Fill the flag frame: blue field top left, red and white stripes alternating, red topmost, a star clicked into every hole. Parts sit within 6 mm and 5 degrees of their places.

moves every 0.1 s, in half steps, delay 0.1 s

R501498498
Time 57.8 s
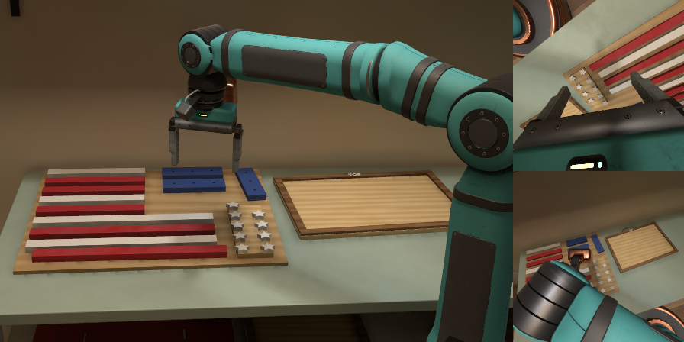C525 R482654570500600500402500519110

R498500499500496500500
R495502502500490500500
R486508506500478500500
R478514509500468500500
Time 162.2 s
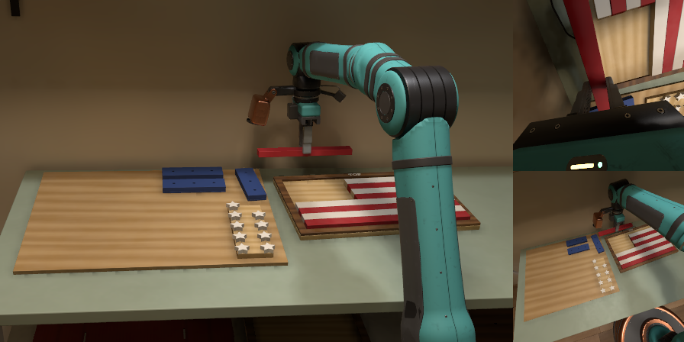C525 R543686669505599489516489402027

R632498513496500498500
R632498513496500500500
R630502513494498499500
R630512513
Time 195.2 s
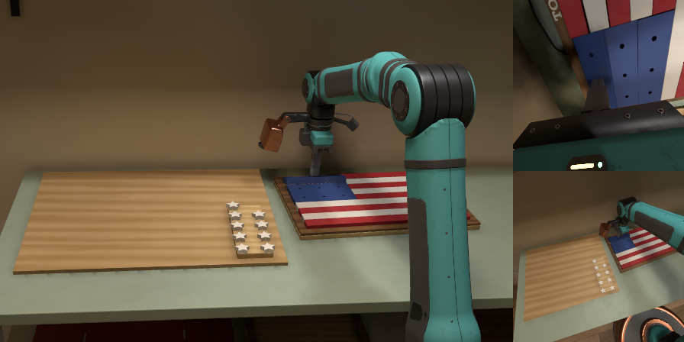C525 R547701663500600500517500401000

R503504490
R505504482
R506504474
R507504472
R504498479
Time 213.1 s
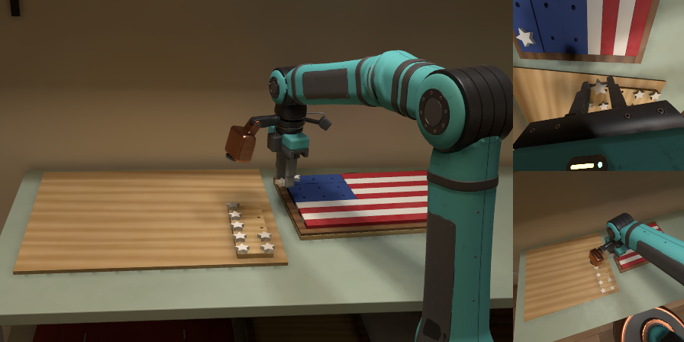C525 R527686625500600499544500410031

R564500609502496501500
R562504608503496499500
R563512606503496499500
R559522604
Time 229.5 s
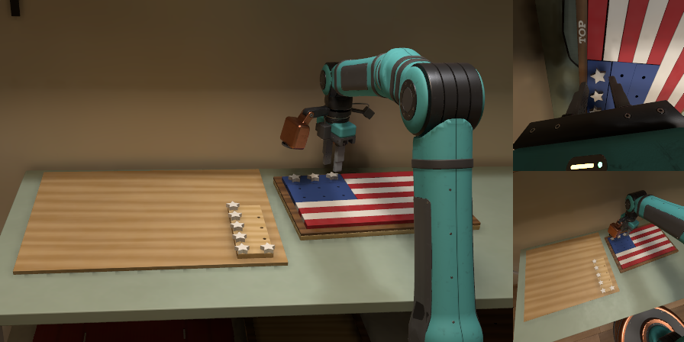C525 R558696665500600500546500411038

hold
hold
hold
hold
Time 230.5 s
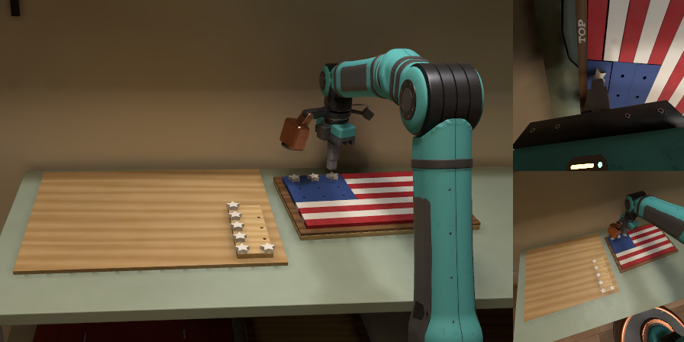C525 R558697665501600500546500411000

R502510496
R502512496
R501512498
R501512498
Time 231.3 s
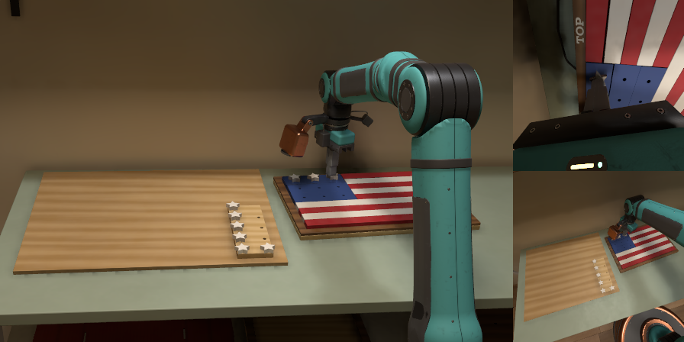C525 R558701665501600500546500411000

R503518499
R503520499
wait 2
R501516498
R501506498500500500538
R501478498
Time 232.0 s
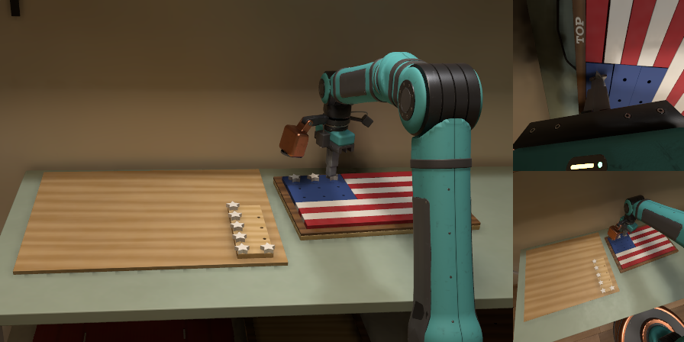C525 R558701665500600500546500411000

R501452498
R502448496
R503464495
hold
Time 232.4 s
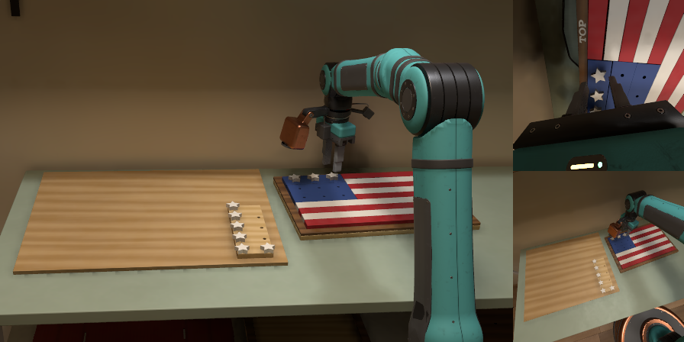C525 R558695665500600500546500411038

hold
hold
R491484491
R476472481
R450460466
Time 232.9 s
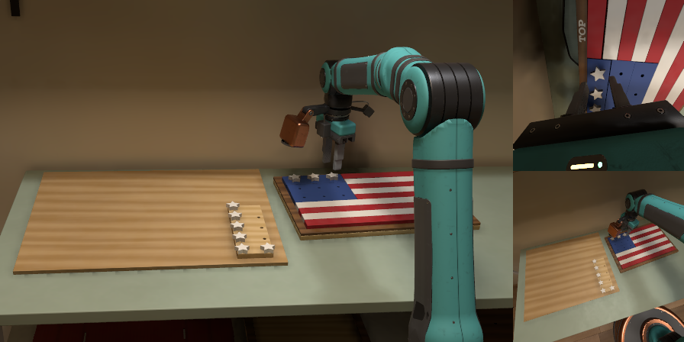C525 R557694664500600500546500411038

R429460450
R412468439
R402478432500502500500
R399486429499504502500
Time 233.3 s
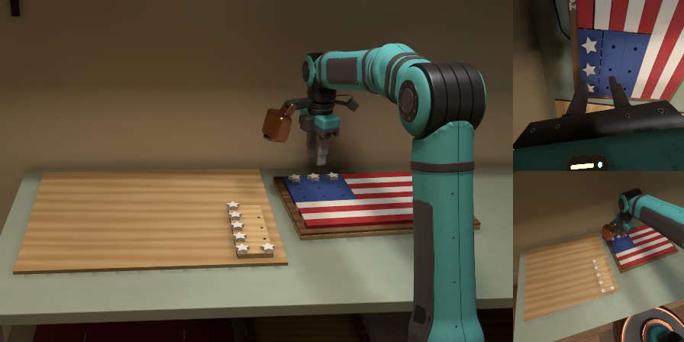C525 R544687656501600501546500411038

R399494429499504502500
R399496429499504502500
R398498428
R398502428500504500500
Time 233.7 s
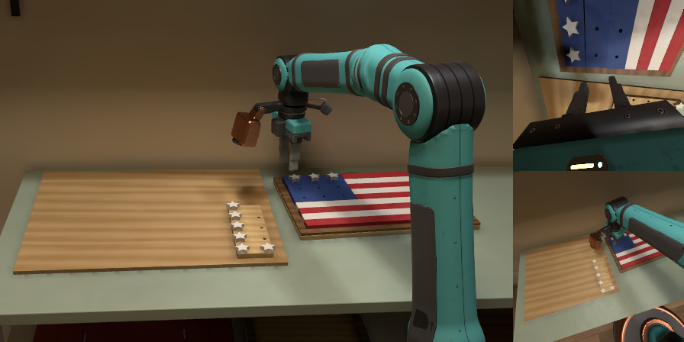C525 R526687644501600500544500410038

R399504429
R401514430499504502500
R404526433
R419540443499502502500
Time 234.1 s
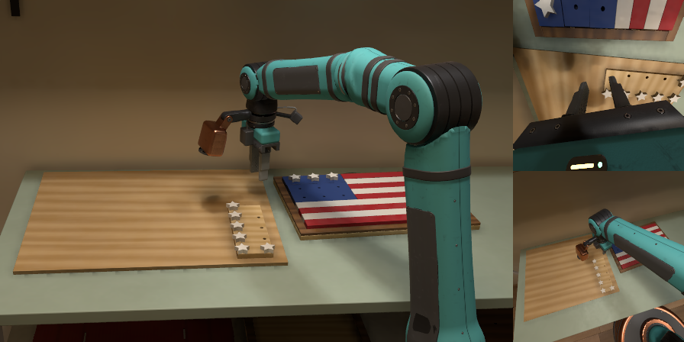C525 R508689631501600500542500409038

R437548457
R463546472
R481538484
R495522493
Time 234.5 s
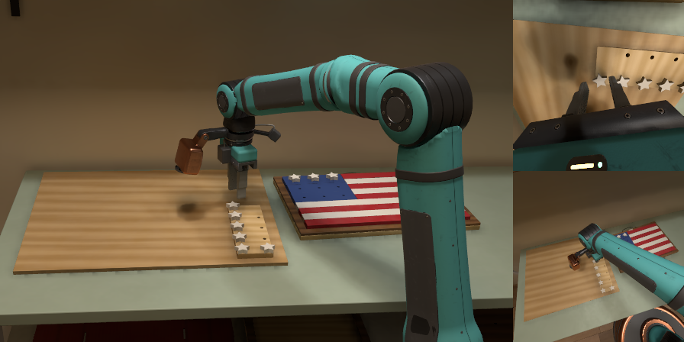C525 R497697625501600500542500409038

hold
hold
hold
R501508498
R501520498500498500500
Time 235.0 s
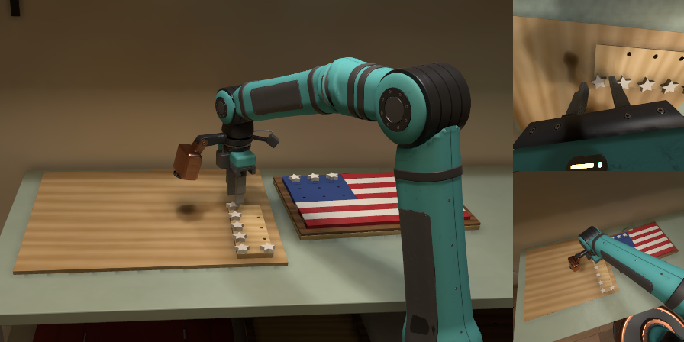C525 R497699624501600500542500409038

R502526496
R504524497
R504514497
R503508499
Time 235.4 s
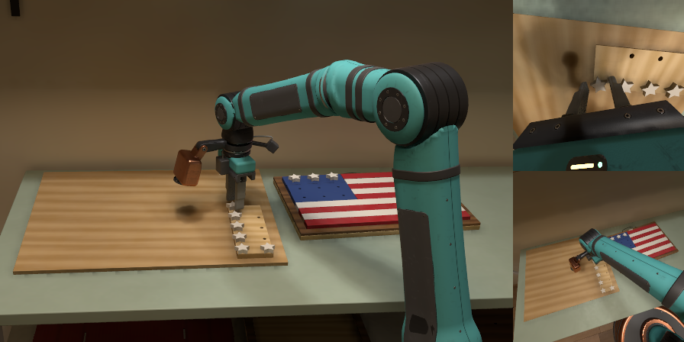C525 R497703624501600500542500409038

hold
R501498498
R501496498502500501491
hold
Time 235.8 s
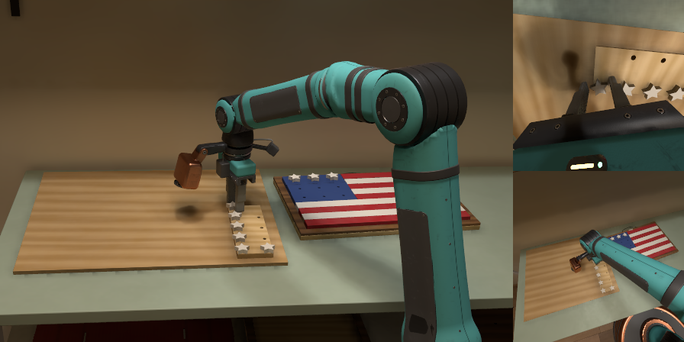C525 R497705624501600500542500409038

hold
hold
R501498498500500500496
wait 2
R501480498
R501464498
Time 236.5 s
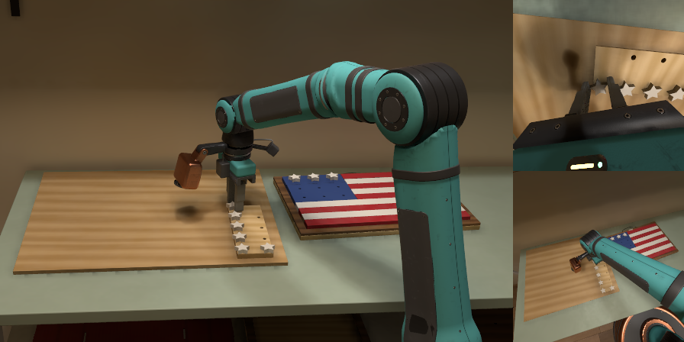C525 R497705624500600500542500409031

R506450501
R515446505
R536438518
R555432533
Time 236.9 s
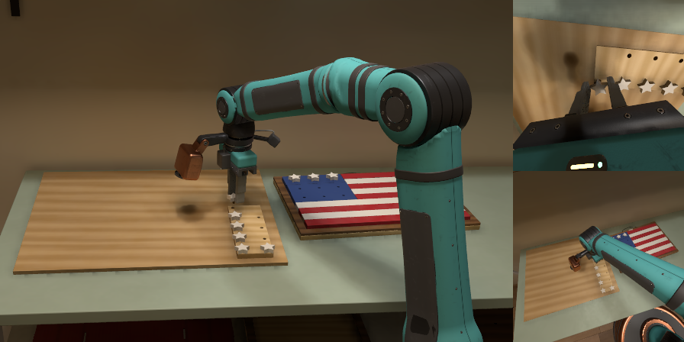C525 R498698625500600500542500409031

R579440547500498500500
R596456558500496500500
R605476562501494498500
R609490564501494498500
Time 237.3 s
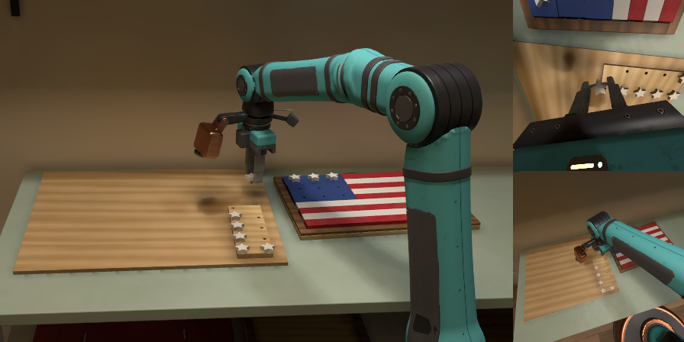C525 R510688632500600500543500410031

R609508564501494498500
R605522562
R590538553
R569546540501498498500
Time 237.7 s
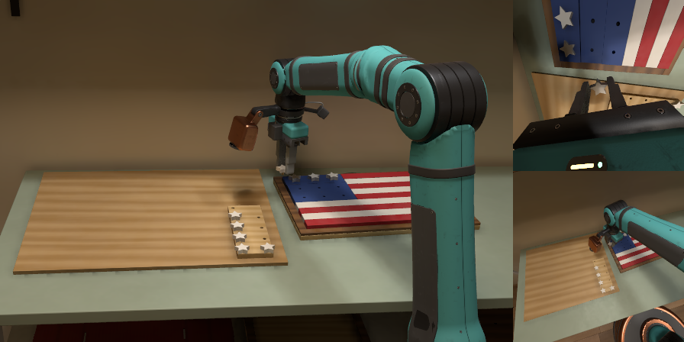C525 R529689644500600500547500411031

R543548522
R521540511
R508522502
R503508499
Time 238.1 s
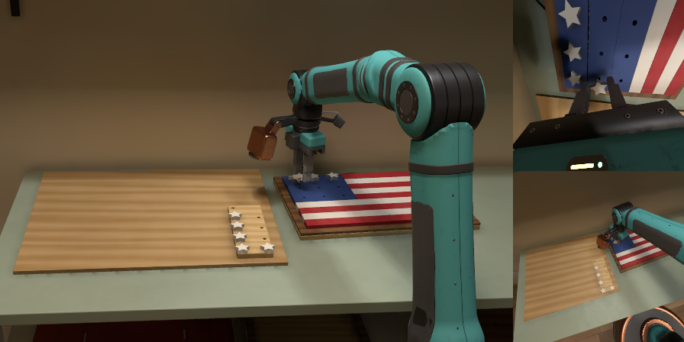C525 R538697649501600500547500412031

hold
R501498498502500501490
hold
hold
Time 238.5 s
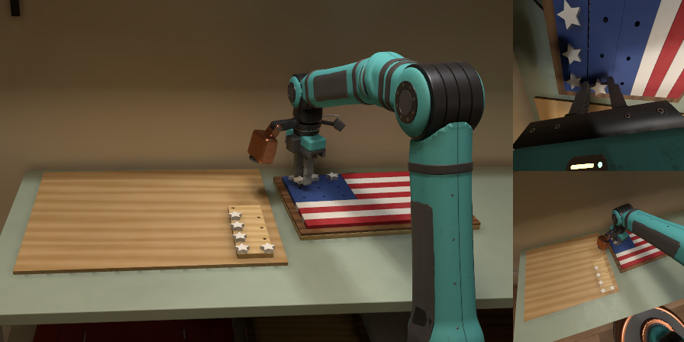C525 R538698650501600501547500412031

R501496498500500500500
hold
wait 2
R502500496
R502504496
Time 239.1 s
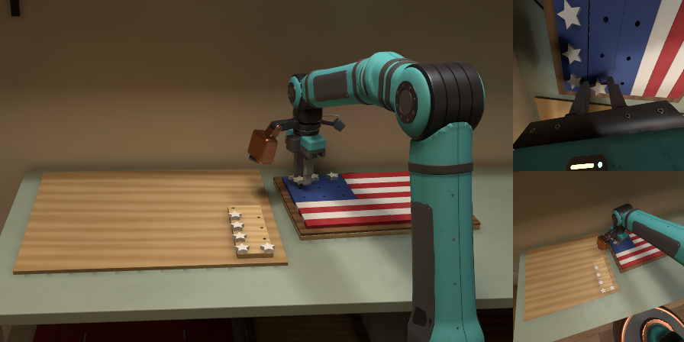C525 R538698650501600501547500412031

R501510498
R501512498500498500500
R501512498
R501510498
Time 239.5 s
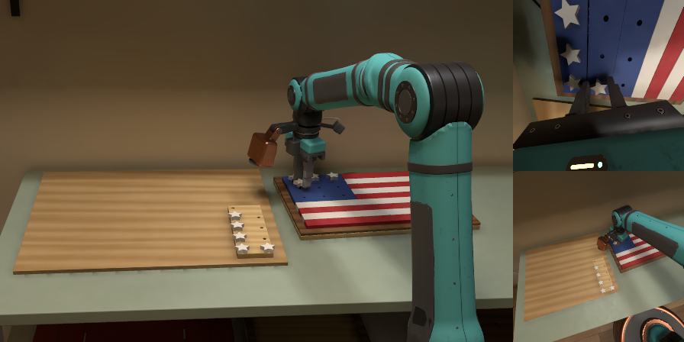C525 R538700649501600501547500412031

R501510498
R503510499
R503510499
R501510498
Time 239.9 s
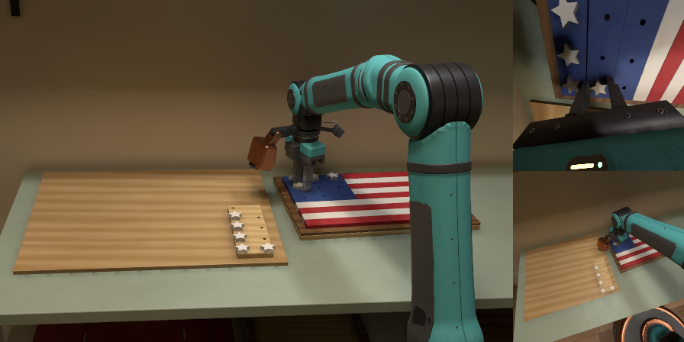C525 R538703649501600501548500412031

R501514498
R501498498
hold
hold
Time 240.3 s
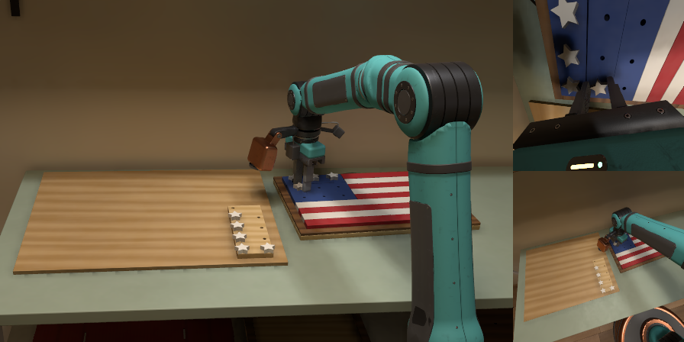C525 R538703649501600501548500412031

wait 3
R501496498500500500510
R501496498500500500507
hold
hold
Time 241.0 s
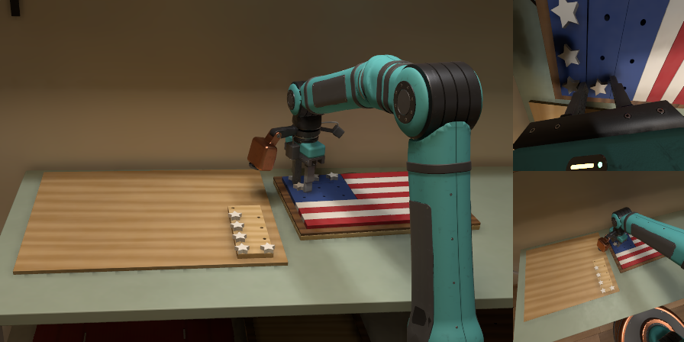C525 R538703649501600501548500412038

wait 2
R500482496
R495466493
R483444480
R466432465
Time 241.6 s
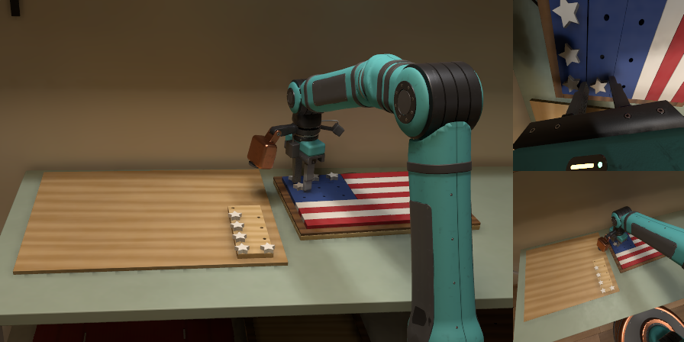C525 R538701649501600501548500412038

R447430446500502500500
R430440431
R419458421499504502500
R415474416499506502500
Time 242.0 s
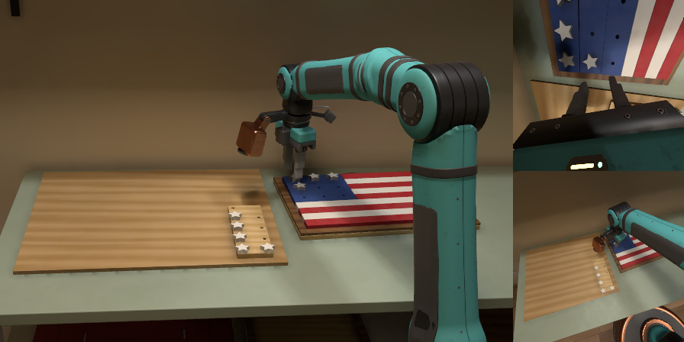C525 R530690641501600501547500412038

R413490415499508502500
R411500414499508502500
R411514414499506502500
R417526417499504502500
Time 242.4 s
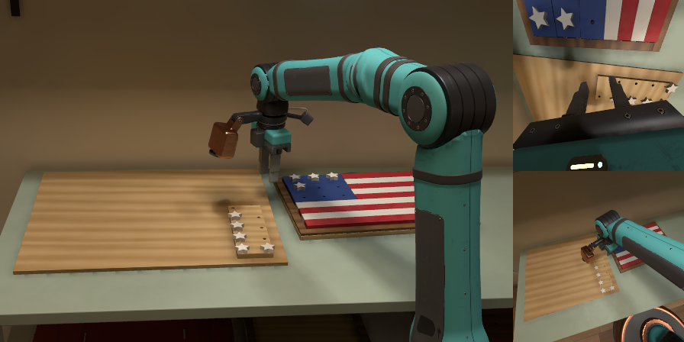C525 R514687627501600501544500410038

R428540430
R445548445
R468548466
R485540481
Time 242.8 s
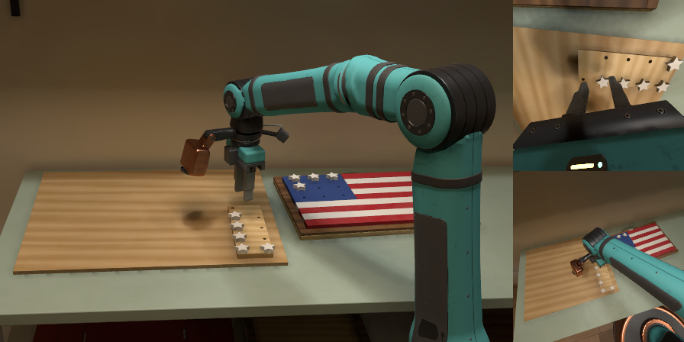C525 R501693614501600501542500409038

R496524494
hold
hold
hold
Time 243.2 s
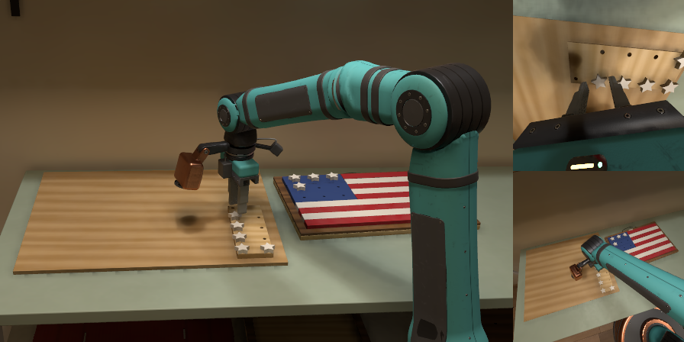C525 R499699612500600500542500409038

R502506496
R502518496
R504526497
R503524499
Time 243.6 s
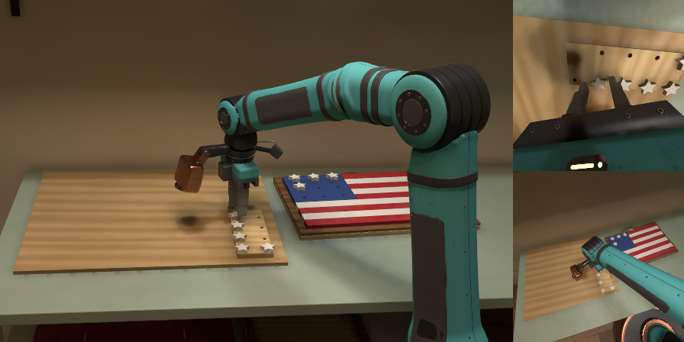C525 R499701612500600500542500409038

R503514499
R501506498
hold
R501498498500500500491
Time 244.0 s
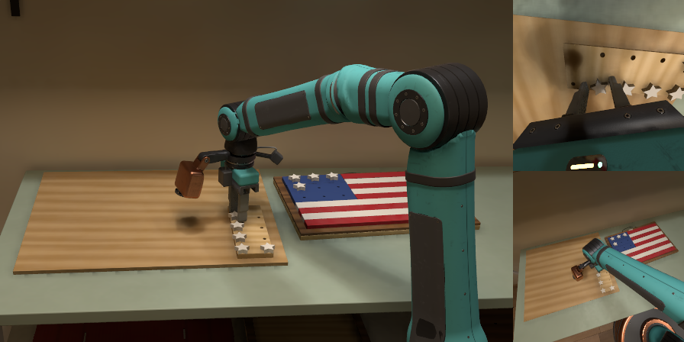C525 R499704612500600500542500409038

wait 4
R501498498500500500496
hold
hold
R501480498
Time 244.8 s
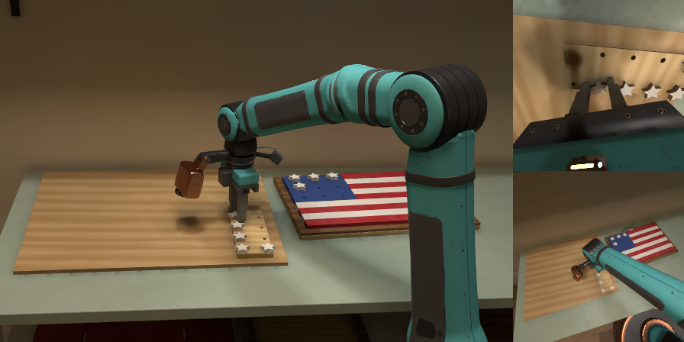C525 R499704612500600500542500409031

R503464499
R508448502
R518442509
R538436526
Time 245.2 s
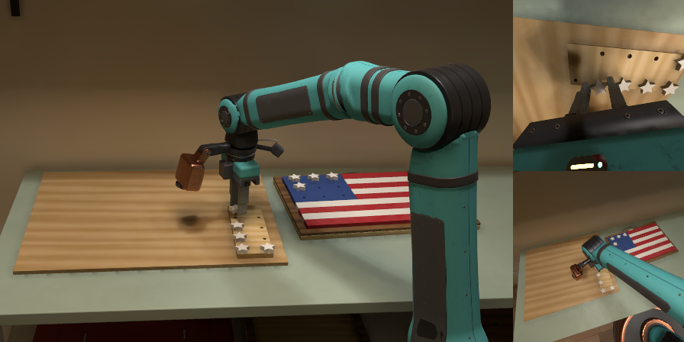C525 R499699613500600500542500409031

R562434545
R585444561500498500500
R598458572501496498500
R605476576501496498500
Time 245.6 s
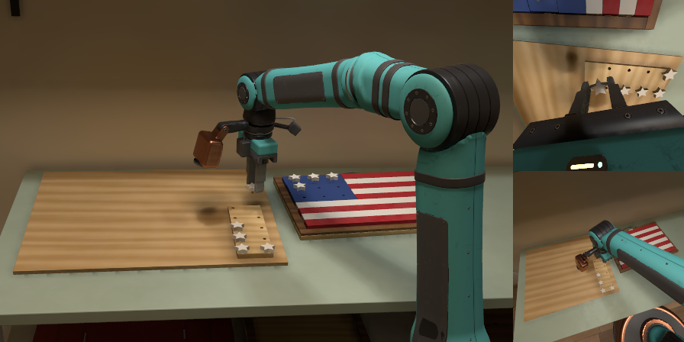C525 R510688621500600500543500410031

R608488580501496498500
R609496580501496498500
R609500580501496498500
R608510580501496498500
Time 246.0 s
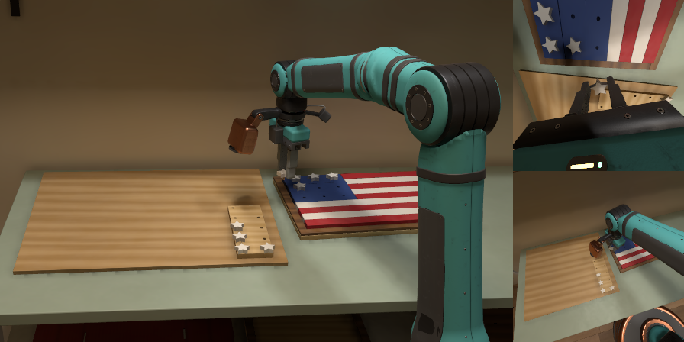C525 R529687635500600500545500411031

R603520575
R590536566
R574546553
R548548533
